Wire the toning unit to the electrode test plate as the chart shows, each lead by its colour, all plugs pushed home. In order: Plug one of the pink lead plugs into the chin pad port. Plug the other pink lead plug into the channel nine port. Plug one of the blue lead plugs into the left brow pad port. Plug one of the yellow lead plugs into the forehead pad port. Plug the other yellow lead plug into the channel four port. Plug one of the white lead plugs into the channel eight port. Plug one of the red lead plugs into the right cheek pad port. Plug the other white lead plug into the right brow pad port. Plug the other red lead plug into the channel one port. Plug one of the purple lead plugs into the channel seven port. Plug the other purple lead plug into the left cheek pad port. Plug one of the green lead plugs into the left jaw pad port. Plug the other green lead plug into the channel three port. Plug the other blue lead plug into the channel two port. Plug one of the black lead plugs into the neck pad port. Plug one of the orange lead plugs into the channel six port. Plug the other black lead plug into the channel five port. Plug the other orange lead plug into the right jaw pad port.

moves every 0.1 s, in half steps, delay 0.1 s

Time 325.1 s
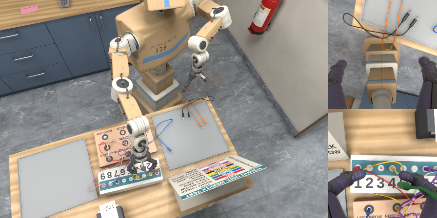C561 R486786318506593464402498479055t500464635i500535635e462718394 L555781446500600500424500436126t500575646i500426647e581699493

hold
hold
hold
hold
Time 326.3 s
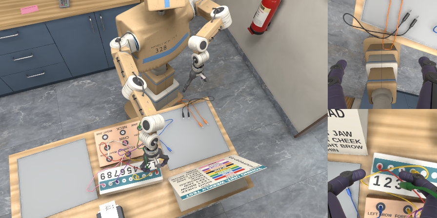C561 R504786323513594470408500462055t500464635i500535635e476719397 L556781446500600500424500436126t500575646i500426647e581699493

R574498552505474504500e543502517
R571500556506474501500e536502517
R568516561506474501500
R563534564505474504500
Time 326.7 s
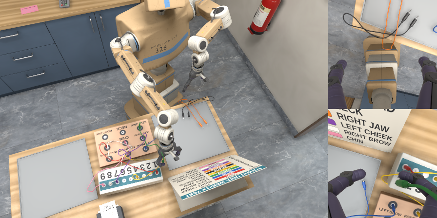C561 R521786332516596477417500444055t500464635i500535635e485718401 L555781446500600500424500436126t500575646i500426647e581699493

R562546569505474504500
R557548573504474502500
R549548576504474502500
R545548578505476504500
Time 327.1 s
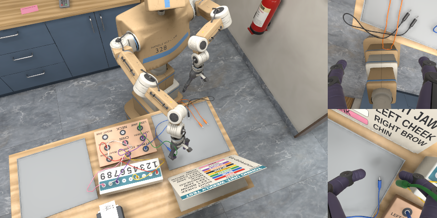C561 R534797347517597483430500429055t500464635i500535635e488720402 L556781446500600500424500436126t500575646i500426647e581699493

R542550583505474504500
R537550584503474505500
R530548584503474505500
R527548586503476505500
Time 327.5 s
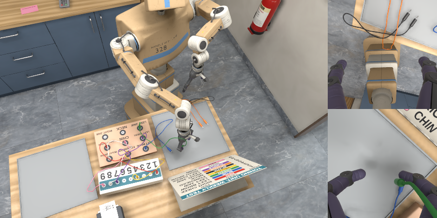C561 R544809364516598489445499417055t500464635i500535635e489723402 L556781446500600500424500436126t500575646i500426647e581699493

R522550589503474505500
R517546585503476505500
R507526553504486502500
R500508522503494501500
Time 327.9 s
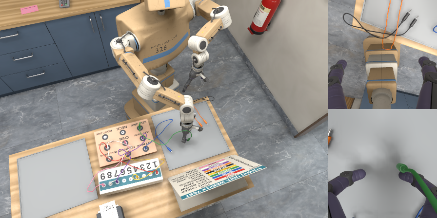C561 R548820381513599494460500408055t500464635i500535635e492727403 L555781446500600500424500436126t500575646i500426647e581699493

hold
hold
hold
hold
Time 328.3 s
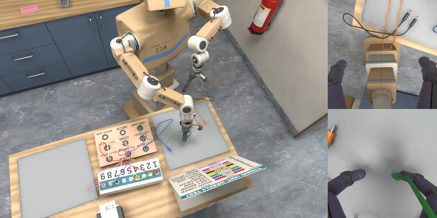C561 R548820382514599495461500408055t500464635i500535635e492728403 L555781446500600500424500436126t500575646i500426647e581700492

hold
hold
hold
hold
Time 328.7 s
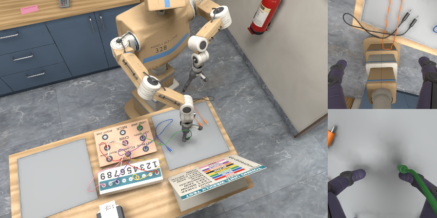C561 R548820382514599495461500408055t500464635i500535635e492728403 L555781446500600500424500436126t500575646i500426647e581700493

hold
hold
hold
hold
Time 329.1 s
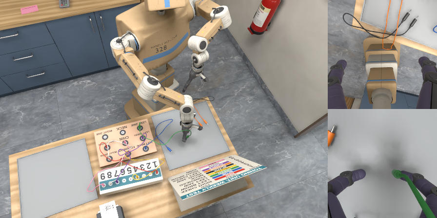C561 R548820382514599495461500408055t500464635i500535635e492728403 L555781446500600500424500436126t500575646i500426647e581700493

hold
hold
hold
hold
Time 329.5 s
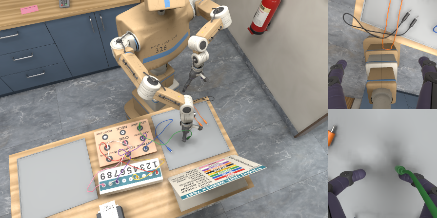C561 R548820382514599495461500408055t500464635i500535635e492728403 L555781446500600500424500436126t500575646i500426647e581700493

hold
hold
hold
hold
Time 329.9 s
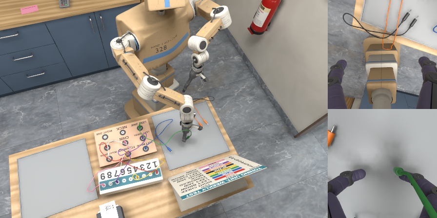C561 R548820382514599495461500408055t500464635i500535635e492728403 L555781446500600500424500436126t500575646i500426647e581700493

hold
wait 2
R498496504498506501500
R499496503499532503500
R501496504501558502500
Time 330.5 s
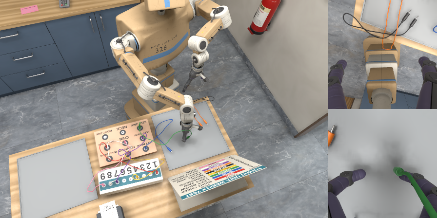C561 R548820382513599494460500408055t500464635i500535635e492728404 L555781446500600500424500436126t500575646i500426647e581700493

R501496504502572503500
R499498506502574503500
R499498506502574503500
R499496503502574503500
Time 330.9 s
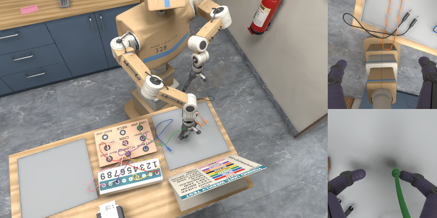C561 R548820382508599491421500438055t500464635i500535635e496730406 L556781446500600500424500436126t500575646i500426647e581699493

R499496506504572502500
R499496506503572501500
R498498504503572501500e543514539
R499498506503572501500e541510542
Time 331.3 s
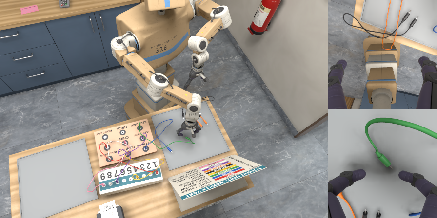C561 R548820381501600492400500490055t500464635i500535635e503734412 L556781446500600500424500436126t500575646i500426647e581699493

R499494506503572501500e532510541
R496494505502574499500
R496494505502574499500
R494496506503572498500e509512513
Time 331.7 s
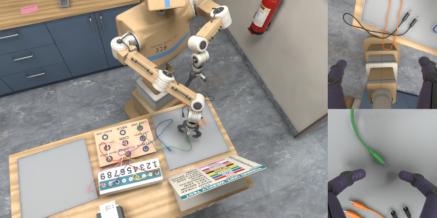C561 R549820381498600495410500544055t500464635i500535635e510736419 L556781446500600500424500436126t500575646i500426647e581699492

R494496506503572498500e496500498
R493498504502574496500e494498492
R493498504501576497500e499504498
R493498504501574497500e498504497
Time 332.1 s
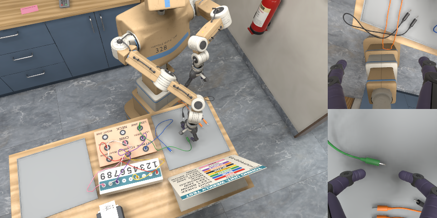C561 R549820381498600499447500585055t500464635i500535635e510737421 L556781446500600500424500436126t500575646i500426647e581699493

R496496505502572496500e494502494
R496496505501568494500e492498488
R494496506501542497500
hold
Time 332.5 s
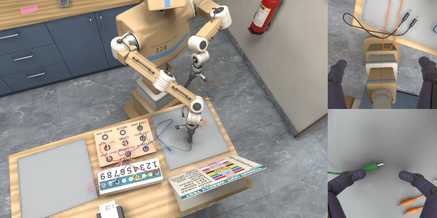C561 R549820381500600500498500600055t500464635i500535635e509737419 L556781446500600500424500436126t500575646i500426647e581699493

hold
hold
hold
R497470507e494478492
R497442507e488452482
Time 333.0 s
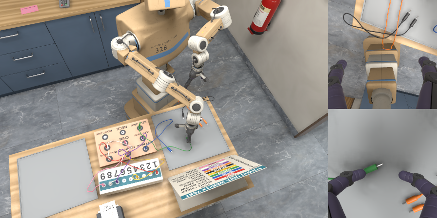C561 R549820381500600501505499600055t500464635i500535635e509737419 L556781446500600500424500436126t500575646i500426647e581699493

R494422506e484436480
R493412507e487434487
R493408507e493438500
R494412506500500500500e498446508
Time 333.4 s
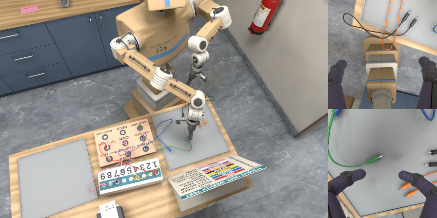C561 R549805381500600500505500600055t500464635i500535635e506723415 L555781446500600500424500436126t500575646i500426647e581699493

R494428506e502458513
R496446508e505472514
R494470506e504486509
R494490506
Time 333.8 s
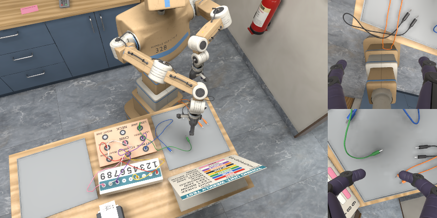C561 R549790381501600500505500600055t500464635i500535635e504713416 L556781446500600500424500436126t500575646i500426647e581700492

hold
hold
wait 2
R496498508
hold
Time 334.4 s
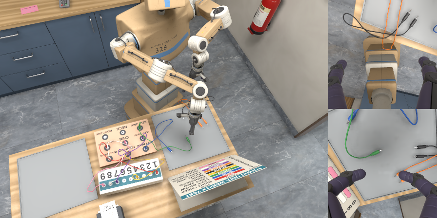C561 R549789381500600500505500600055t500464635i500535635e504712416 L555781446500600500424500436126t500575646i500426647e581699492

R494498506
hold
hold
hold
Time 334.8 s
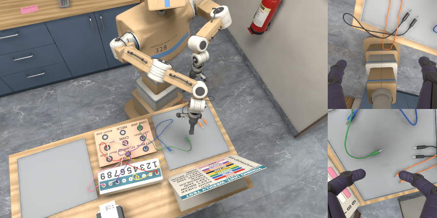C561 R548789382500600500505500600055t500464635i500535635e504711416 L555781446500600500424500436126t500575646i500426647e581699492

B500500504
B500501511
B499502520
B498502529
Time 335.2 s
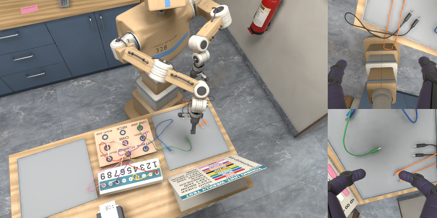C561 R551789383501600500502500600055t500464635i500535635e505711416 L557781447500600500425500434126t500575646i500426647e581699494

B498502537
B498503544
B498504552
B497505558
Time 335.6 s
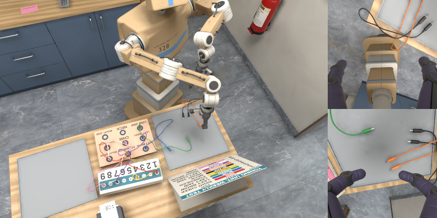C561 R567789391500600500490500600055t500464635i500535635e516711418 L565781456500600500434500425126t500575646i500426647e584699504

B497505564
B496505570
B496505573
B496505577
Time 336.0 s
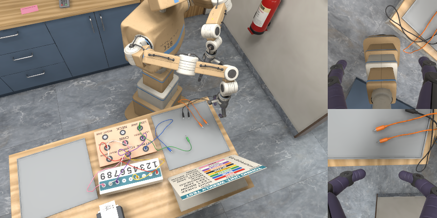C561 R592789409500600500470500596055t500464635i500535635e535711425 L577781472500600500450500413126t500575646i500426647e585699522

B496506579
B496506581
B496506582
B496506581
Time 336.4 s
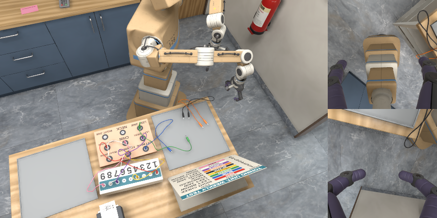C561 R615789437500600501448500585055t500464635i500535635e557711438 L585781494500600500473500404126t500575646i500426647e582699544

B496506578
B496505576
B496505575
B496505569
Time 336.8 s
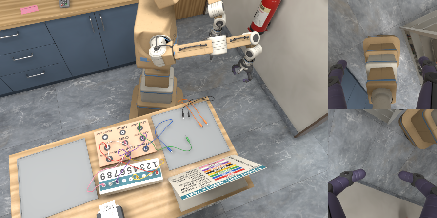C561 R631789469500600500429500571055t500464635i500535635e574711456 L589781517500600500496500400126t500575646i500426647e573699565

B497505564
B497504560
B497504552
B498503543
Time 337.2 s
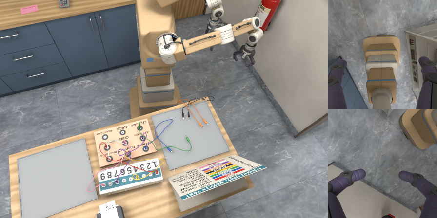C561 R638789496500600500417500556055t500464635i500535635e585711474 L587781536500600500515500401126t500575646i500426647e562699581

B498502536
B499502528
B499502519
B499501511
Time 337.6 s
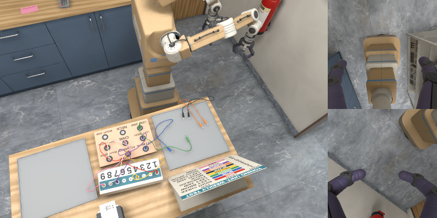C561 R640789511500600500412500547055t500464635i500535635e589711485 L585781546500600500525500403126t500575646i500426647e555699588

hold
hold
hold
hold
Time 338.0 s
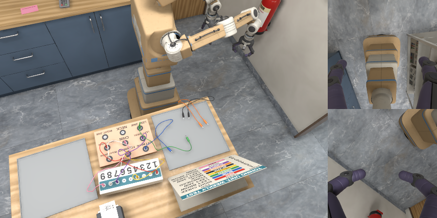C561 R640789513500600500411500546055t500464635i500535635e590711487 L584781547500600500526500404126t500575646i500426647e553699590

hold
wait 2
Re498518516
R493494497502502499500t500503497i500494495
R492476496504508492500t500512495i500488495
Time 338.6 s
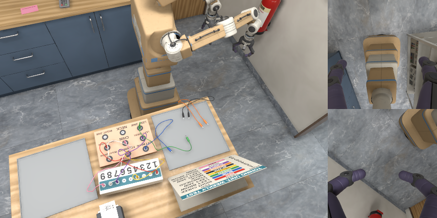C561 R640789513500600501411500546055t500464635i500535635e590712488 L584781547500600500526500403126t500575646i500426647e553699589

R493454486510516483500i500489496e517458407
R495446460518522476500i500494499e513452356
R498452433523526473500i500495500
R496472409528530469500t500505500i500498500
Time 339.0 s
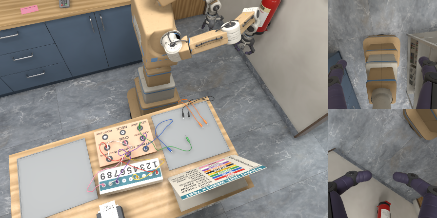C561 R640781509512599507417506556033t500475630i500524631e592705467 L585781547500600500526500403126t500575646i500426647e553699589

R488492397532530469500t500508499i500495498
R465504395536530468500t500503500i500497500
R442510404536530471500t500501499i500493498
R425514413540530473500t500505497i500486494
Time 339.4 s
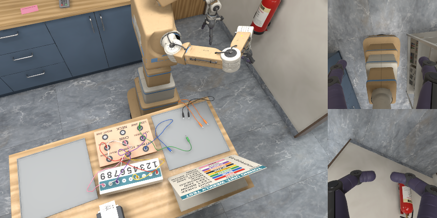C561 R639778488539589523435509575022t500481630i500520630e584710426 L585781546500600500526500403126t500575646i500426647e553699590

R416514422543526474500t500500499i500497499
R412516427544524475500t500498502i500505503
R415516432542520476500i500508504
R443510454529512485500e349550455
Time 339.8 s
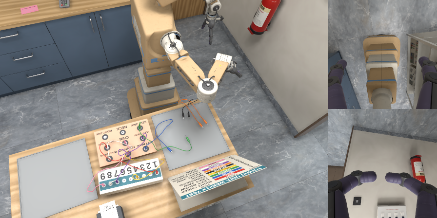C561 R622781470562569537453495588016t500482629i500514629e554728395 L584781547500600500526500403126t500575646i500426647e553699590

R470504477516506492500
R484504491511504495500e451510495
R483506490511502498500e462478497
R481502486509502496500e476446497
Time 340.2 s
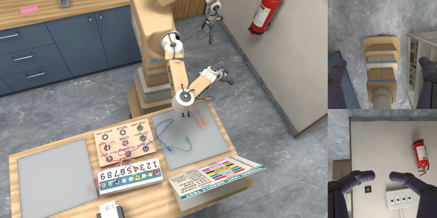C561 R614783463571557542459484590022t500480630i500519631e531735390 L585781547500600500526500404126t500575646i500426647e553700590

R483500485508502494500e486442500
R484500487508502494500
R485502488508504494500
R482506488508504494500
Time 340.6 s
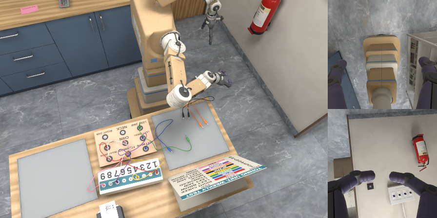C561 R611784460573552544460480589022t500480631i500519631e525725389 L584781547500600500526500403126t500575646i500426647e553700590

R474518484508504494500e474508501
R469520472508500497500e462502501
R466510460507494503500
R460504445503486508500
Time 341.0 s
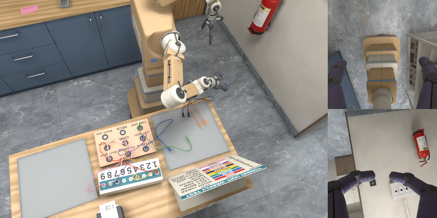C561 R606787456576547546461476589022t500480631i500519631e518725389 L584781547500600500526500403126t500575646i500426647e553700590

R450504430501480509500
R441504417498474508500
R437504407496470508500
R436506406493466507500
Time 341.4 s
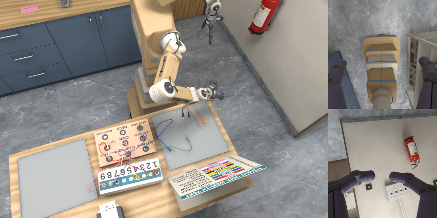C561 R596789441566550556451473583022t500480631i500519631e506717392 L584781547500600500526500404126t500575646i500426647e553699590

R435506404489462505500
R437504403482460502500
R438504404478458500500
R435504404472452497500
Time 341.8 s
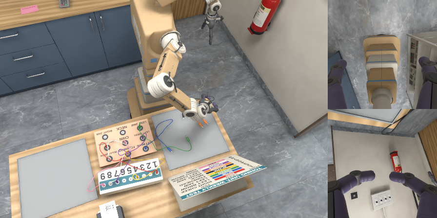C561 R581790420547558566431477569022t500480631i500519631e506709394 L584781547500600500526500404126t500575646i500426647e553700590

R437504407466448496500
R437504410463444496500
R436504408459440494500
R439508413457436493500
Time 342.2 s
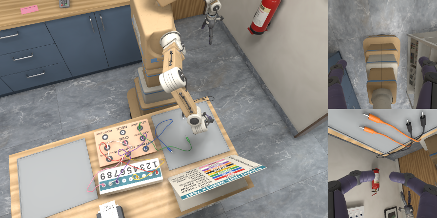C561 R567792399524573564409493542022t500480631i500519631e519699395 L585781547500600500526500403126t500575646i500426647e553699590

R442514418458430495500
R449530428462428497500
R459548443464428497500
R474558465473440499500
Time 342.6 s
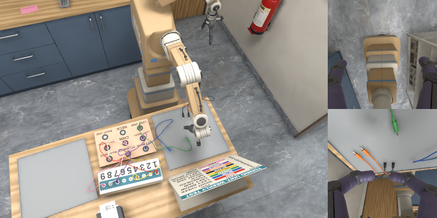C561 R554796380500589546400503493022t500480631i500519631e536695399 L584781547500600500526500403126t500575646i500426647e553699590

R485556486483458500500
R493540497490478500500
hold
R497502502
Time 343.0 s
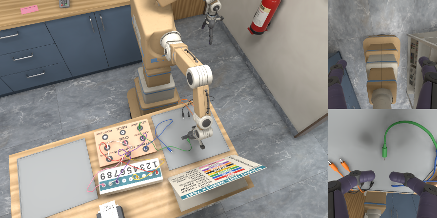C561 R550808375487594531408500461022t500480631i500519631e546699399 L585781546500600500526500403126t500575646i500426647e553699590

R498498504500500500500
hold
hold
R498496501
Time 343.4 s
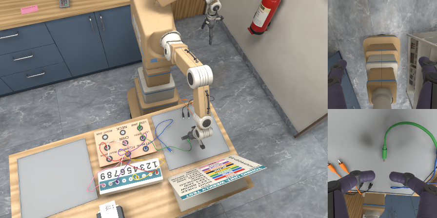C561 R550808375487594530408500460022t500480631i500519631e546699399 L585781547500600500526500404126t500575646i500426647e553699590

R498500501
R495520503
R491540504499498498500
R489552502
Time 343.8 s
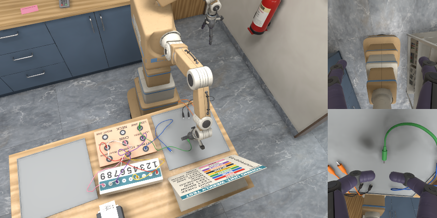C561 R550812376487594530408500460022t500480631i500519631e546701399 L584781547500600500526500403126t500575646i500426647e553699590

R491552504498498501500
R493546504498498501500
R497538502
R496528501
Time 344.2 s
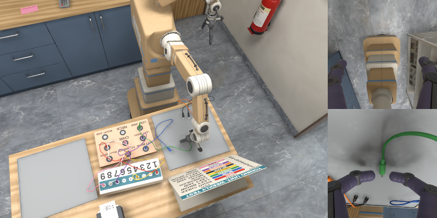C561 R549823376486594530409500459022t500480631i500519631e547710396 L585781547500600500526500403126t500575646i500426647e553699590

R497520502t500507499i500495500
R498510501
Ri500495500
Rt500502501i500496501
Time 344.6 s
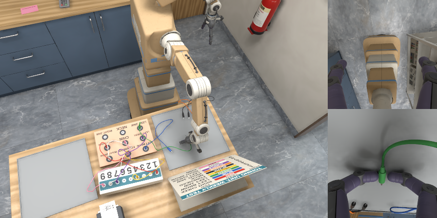C561 R549827376486595529409500459012t500486629i500515630e547714395 L584781547500600500526500404126t500575646i500426647e553699590

R497500502i500496501
Rt500497501i500500501
Rt500502498i500493496
Rt500508495i500486491
